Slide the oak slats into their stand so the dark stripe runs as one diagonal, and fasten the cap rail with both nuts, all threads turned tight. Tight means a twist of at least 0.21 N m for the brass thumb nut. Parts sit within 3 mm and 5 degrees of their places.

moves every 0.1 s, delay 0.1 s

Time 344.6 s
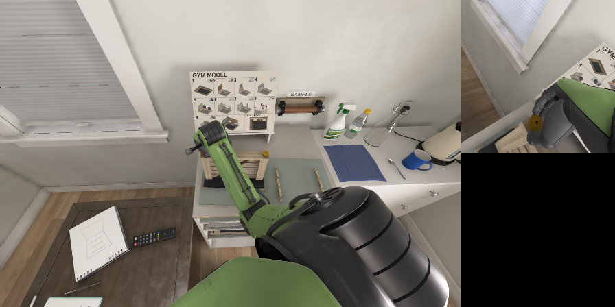C551 R472643365506600504448500585031t515524624i524569625m506570625r490540566e520633293 E467552

R498500499505487493500
R499500499504492496500
hold
hold
R499500500500500500500t500504500i500496500m500496500
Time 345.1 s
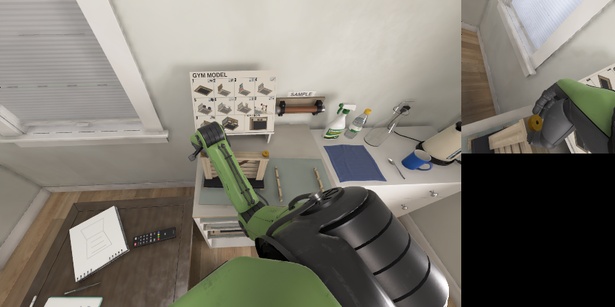C551 R472643365513599511435500576031t515524624i524569625m506570625r490540566e520633292 E467552

R499500500t500505500
Rt500505500i500495500m500496500
Rt500505500i500495500m500496500
Rt500499500i500495500m500500501
Rt501507498i500497499m500497499
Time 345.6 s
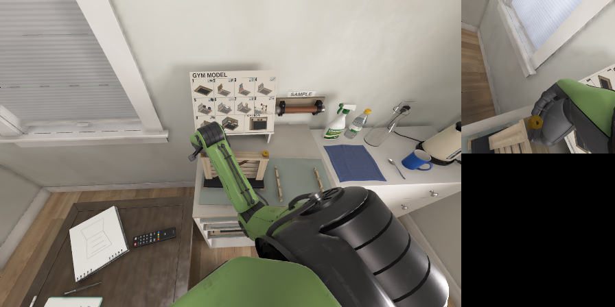C551 R472643365513599511435500576023t515527625i524564626m506566626r490540566e519633292 E467552

Rt502522493i499491497m499491496r500500498
Rt503529489i498488495m499487494r500500497
Rt502527490
Ri498487495r500500497
R500499500500501500500t502526490m500488495r500500497
R500499501498506503500t502527490i498486496m500487495
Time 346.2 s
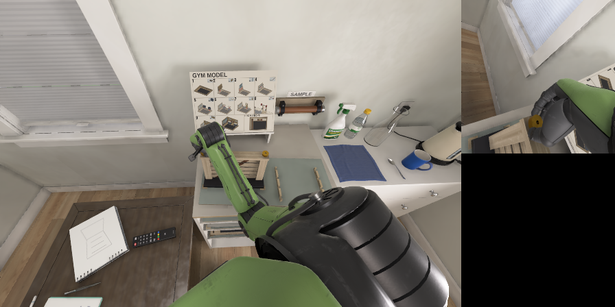C551 R472643365512599511436500576019t515530624i524564625m506565625r490540561e520633292 E467552

R501499501496511506500r500500497
R501499501495514507500t503528489
R501499502495514508500t504531488i497485495m500485494r500501497
R502499502495514508500t506532486i496484494m499484493
R502500501496515508500t507536484i496483493m499483492r500501498
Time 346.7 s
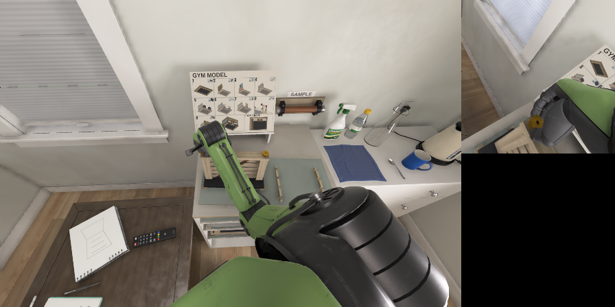C551 R472643365501600501455500589018t512530624i525562625m507565625r490541557e521633293 E467552

R502500501496515509500r500501499
R503499501496515509500t510536484r500501499
R504499501497514509500t512536484m499482492r500501499
R504500501498514509500
R503500501499509506500t515536484
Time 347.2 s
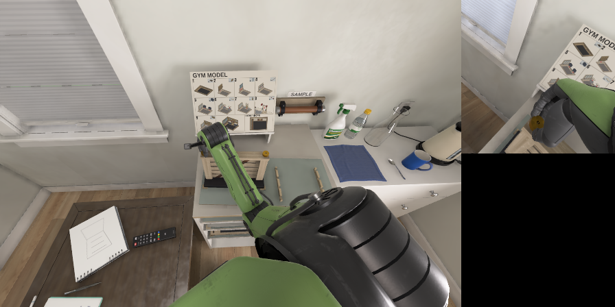C551 R472643365485599497478500598018t508531623i524561625m506565625r490543556e524634292 E467552

R503500500499504502500
hold
R502500501t517536483
R501500500500500500500
hold
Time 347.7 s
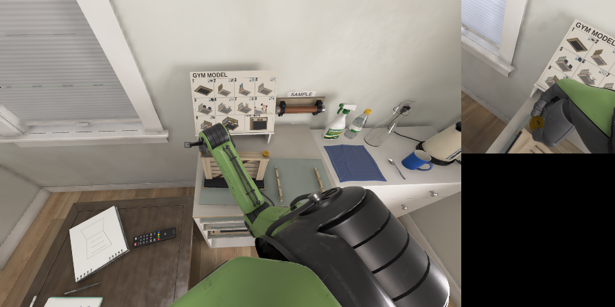C551 R472643365483598497481500598018t509531623i524561625m506565625r490543556e524634292 E467552

R501500500
Rt518536483i496483493
Rt515531487i497485494m500483493
Rt507514497i499494498m500493498
Rt499500500i501500500m500501500
